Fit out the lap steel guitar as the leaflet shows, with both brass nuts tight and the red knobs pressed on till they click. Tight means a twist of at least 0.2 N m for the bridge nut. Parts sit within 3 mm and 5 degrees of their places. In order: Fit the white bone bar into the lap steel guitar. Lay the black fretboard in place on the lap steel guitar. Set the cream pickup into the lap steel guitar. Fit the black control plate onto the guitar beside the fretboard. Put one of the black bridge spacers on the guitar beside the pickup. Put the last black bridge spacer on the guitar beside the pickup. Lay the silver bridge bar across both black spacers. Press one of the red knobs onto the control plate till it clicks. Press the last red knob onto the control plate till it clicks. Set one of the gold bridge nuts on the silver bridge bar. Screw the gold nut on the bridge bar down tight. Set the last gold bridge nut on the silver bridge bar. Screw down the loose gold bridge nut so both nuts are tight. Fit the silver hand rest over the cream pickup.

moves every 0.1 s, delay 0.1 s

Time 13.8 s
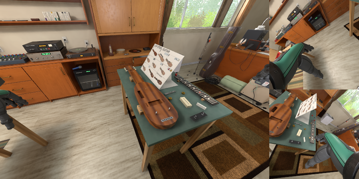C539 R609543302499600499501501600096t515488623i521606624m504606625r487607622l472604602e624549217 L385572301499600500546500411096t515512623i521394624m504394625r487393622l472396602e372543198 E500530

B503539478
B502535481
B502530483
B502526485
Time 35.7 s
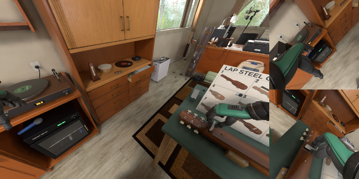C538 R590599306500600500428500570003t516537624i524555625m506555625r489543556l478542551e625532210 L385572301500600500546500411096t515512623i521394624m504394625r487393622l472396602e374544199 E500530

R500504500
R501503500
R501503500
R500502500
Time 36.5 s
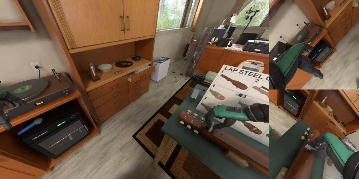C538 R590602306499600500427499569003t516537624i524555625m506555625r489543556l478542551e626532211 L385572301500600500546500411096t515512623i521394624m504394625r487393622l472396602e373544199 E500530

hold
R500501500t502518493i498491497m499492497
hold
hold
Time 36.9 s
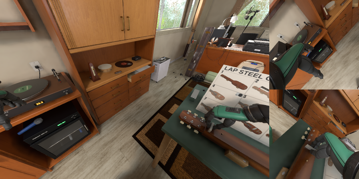C538 R590602306499600500427500569003t516537624i524555625m506555625r489543556l478542551e626532211 L385572301500600500546500411096t515512623i521394624m504394625r487393622l472396602e374544199 E500530

hold
Rt501509497i499495498m500496498
Rt500501500i500501500m501500500
Rt500499500m500501500
Rt500499500i500502500m500502500
Rt500498500i500502500m499502500
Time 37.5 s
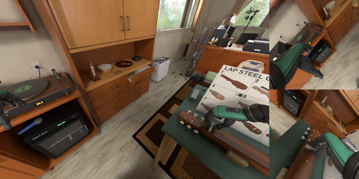C538 R590602306499600500427499569005t516535624i524556626m506556626r489543556l478542551e626532211 L385572301500600500546500411096t515512623i521394624m504394625r487393622l472396602e374544199 E500530

Rt500497500i500503500m500503500
Rt500490500i500510500m500510500r500499504l500499503
Rt500483500i501517499m500518499
Rt499476499i499521498m500524498r500498507l501498506
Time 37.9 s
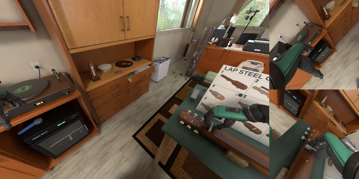C538 R590602306499600500427499569016t516531624i524563626m506563625r490542558l478541552e626532211 L385572301500600500546500411096t515512623i521394624m504394625r487393622l472396602e374544199 E500530

Rt499471498i499517500m500520499l501499503
Rt499469497i499515501m500515501r500501503l500500503
Rt500470496i500514501m500512501r500500502l500500502
Rt502470495i500512500m500510500r500500502
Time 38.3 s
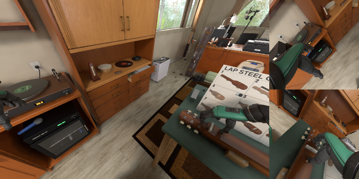C539 R589602306499600500427499569069t515505623i524588626m506589625r490541563l478540557e626532211 L385572301500600500546500411096t515512623i521394624m504394625r487393622l472396602e374544199 E500530

R503501497t500472495m500506500r500499503
Rt500473493r500500501l501500501
Rt500473492r500499501
Rt500473492
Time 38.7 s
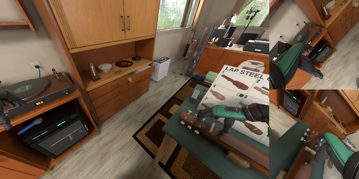C539 R589602306499600501427499569078t515502625i524595625m506595625r490540566l479540559e626532211 L385572301500600500546500411096t515512623i521394624m504394625r487393622l472396602e374544199 E500530

Rt500474493l500499501
R506501495t501476494
R506501495t501479494
R506498496t502480494
R505493496t502481495
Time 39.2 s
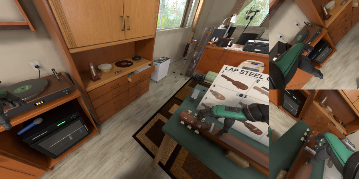C539 R589601306499600500427499569077t517504625i524595625m506595625r490540566l478539560e626532211 L385572301500600500546500411096t515512623i521394624m504394625r487393622l472396602e374544199 E500530

R503487497t501482495
R499481499500501500500t499500500
R496477501500503500500t498510503
R494475503500504500500t498511503
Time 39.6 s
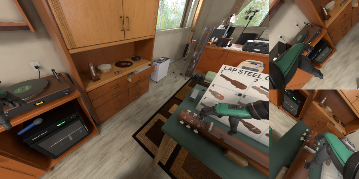C538 R589596306499600500428499570091t517489622i524595625m506595625r490540566l478539560e625531210 L385572301500600500546500411096t515512623i521394624m504394625r487393622l472396602e373544199 E500530

R494475503500505500500t499507502
R495477502500504500500
R496482502500503500500
R497488502500502500500
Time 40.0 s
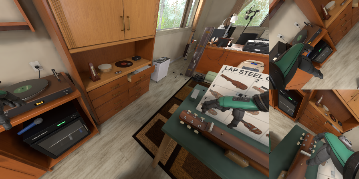C538 R587585307500600500433500574082t515498624i524595625m506595625r490540566l478539560e625531209 L385572301500600500546500411096t515512623i521394624m504394625r487393622l472396602e373544199 E500530

R498493501500502500500
R499497500
hold
hold
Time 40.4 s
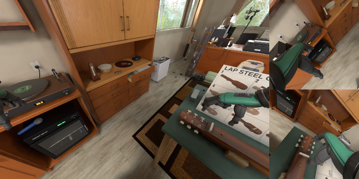C538 R586583307500600500435500576082t515498624i524595625m506595625r490540566l478539560e625530209 L385572301500600500546500411096t515512623i521394624m504394625r487393622l472396602e374544199 E500530

B500497498
B501491491
R501500500 B502481481
B503470471
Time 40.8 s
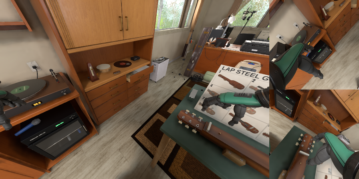C538 R587582307500600500434500575082t515498624i524595625m506595625r490540566l478539560e625530210 L386572301501600500546500411096t515512623i521394624m504394625r487393622l472396602e374544197 E500530

B504461462
B504453454
B504447447
B504443443
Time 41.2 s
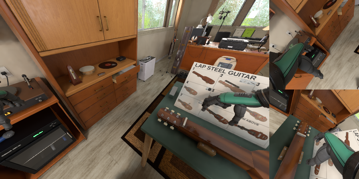C539 R587583307500600500434500576082t515498624i524595625m506595625r490540566l478539560e622530211 L385572301500600500546500411096t515512623i521394624m504394625r487393622l472396602e371544196 E500530

B505440440
B505438438
B504439438
B504441441
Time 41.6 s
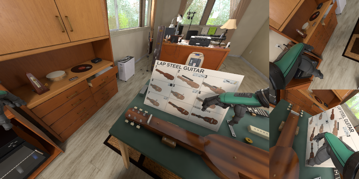C539 R586583307500600500434500576082t515498624i524595625m506595625r490540566l478539560e621530210 L385572301500600500546500411096t515512623i521394624m504394625r487393622l472396602e370544195 E500530

B504445446
B504451451
B503459458
B503467466
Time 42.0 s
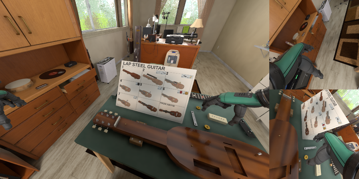C539 R586583307499600500434499576082t515498624i524595625m506595625r490540566l478539560e622530210 L385572301500600500546500411096t515512623i521394624m504394625r487393622l472396602e371544197 E500530

B503476476
B502486486
hold
hold
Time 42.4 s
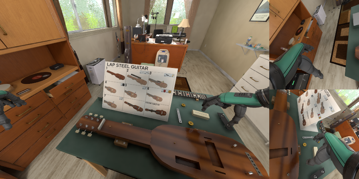C539 R586583307499600500434499576082t515498624i524595625m506595625r490540566l478539560e624530208 L385572301500600500546500411096t515512623i521394624m504394625r487393622l472396602e373544199 E500530

hold
hold
hold
R504503509500503500500
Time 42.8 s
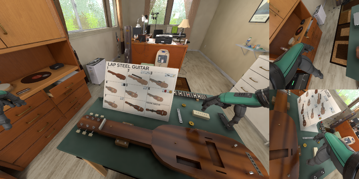C538 R586583307500600500435500576082t515498624i524595625m506595625r490540566l478539560e625530209 L385572301500600500546500411096t515512623i521394624m504394625r487393622l472396602e373544199 E500530

R506504519500507500500
R509507531500511500500
R512509540500514500500
R514511546500516500500
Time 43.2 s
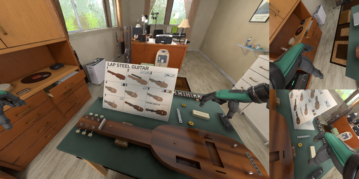C538 R590586319499600500446500584082t515498624i524595625m506595625r490540566l478539560e627533218 L385572301500600500546500411096t515512623i521394624m504394625r487393622l472396602e374544199 E500530

R515512549501518500500
R515513549501518500500
R514513549501517500500
R514513550501517499500
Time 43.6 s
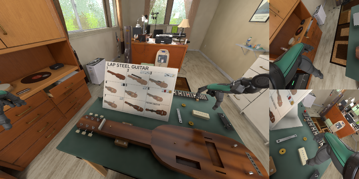C538 R597592343499600500472500596082t515498624i524595625m506595625r490540566l478539560e625540235 L385572301500600500546500411096t515512623i521394624m504394625r487393622l472396602e373544199 E500530

R514514550501517499500
R513514550501517499500e486511540
R512515549501517499500e482510541
R511515550502516499500
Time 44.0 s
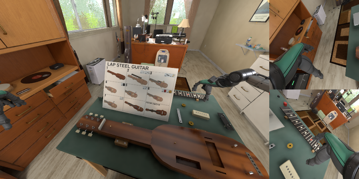C538 R602599364499600500496500600082t515498624i524595625m506595625r490540566l478539560e619546253 L385572301500600500546500411096t515512623i521394624m504394625r487393622l472396602e373544199 E500530

R507516548501516499500
R493514543501515499500
R477511536501514499500
R465506522501511499500
